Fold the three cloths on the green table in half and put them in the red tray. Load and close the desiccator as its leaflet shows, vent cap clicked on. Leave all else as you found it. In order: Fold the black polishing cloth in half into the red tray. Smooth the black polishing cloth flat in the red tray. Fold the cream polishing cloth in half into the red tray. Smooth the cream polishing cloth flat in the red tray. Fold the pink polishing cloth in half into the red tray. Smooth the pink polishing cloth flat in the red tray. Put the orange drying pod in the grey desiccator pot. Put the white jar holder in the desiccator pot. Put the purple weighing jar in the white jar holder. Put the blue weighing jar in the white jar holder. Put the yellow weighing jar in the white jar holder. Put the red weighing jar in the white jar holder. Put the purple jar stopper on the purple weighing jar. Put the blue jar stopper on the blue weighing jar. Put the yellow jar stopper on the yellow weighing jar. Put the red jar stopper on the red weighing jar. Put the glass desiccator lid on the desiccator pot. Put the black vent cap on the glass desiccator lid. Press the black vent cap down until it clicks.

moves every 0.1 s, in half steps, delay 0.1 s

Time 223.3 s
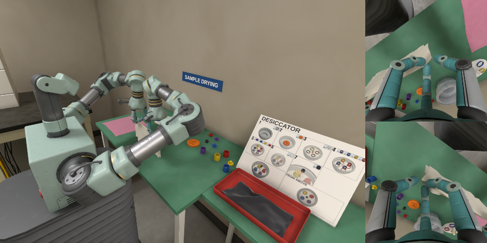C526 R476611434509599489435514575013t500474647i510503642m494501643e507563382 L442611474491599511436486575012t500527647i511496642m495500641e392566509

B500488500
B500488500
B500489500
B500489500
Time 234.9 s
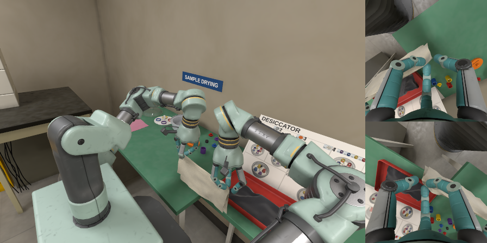C526 R540611358508599490435513575013t500474647i510503642m494500643e569563308 L505611398490599512436484575012t500527647i511496642m495500641e454566435

hold
B501498500
B501496500
B501493500
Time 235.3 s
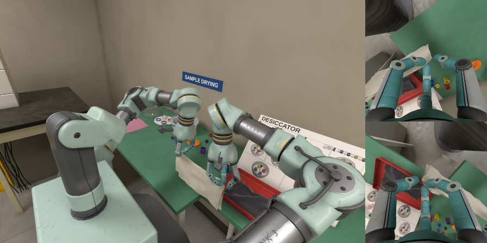C526 R537611361509599489435515575013t500474647i510503642m494500643e568563309 L503611401491599511436486575012t500527647i511496642m495500641e453566436

B501493500
B502493500
B502493500
B502492500
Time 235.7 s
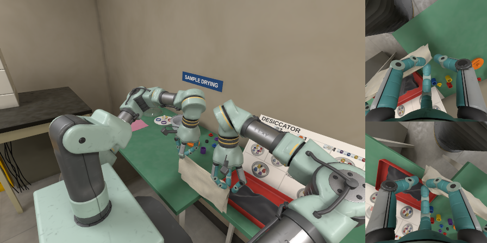C526 R540611359509599489435514575013t500474647i510503642m494500643e571563307 L506611399491599511436486575012t500527647i511496642m495500641e456566434

B502491500
B503491500
B503490500
B503490500
